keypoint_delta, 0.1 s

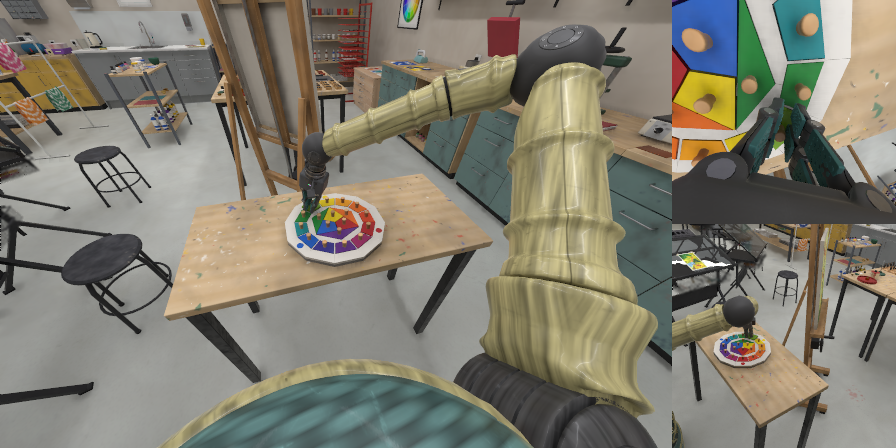R -89 495 633, -17 97 17, -92 -22 32, 13. Base. Head -21 43. Camera 1349, 0 68 73, 100 0 0

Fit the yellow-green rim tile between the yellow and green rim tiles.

R499501500494498499518505491 B500500500 E501500
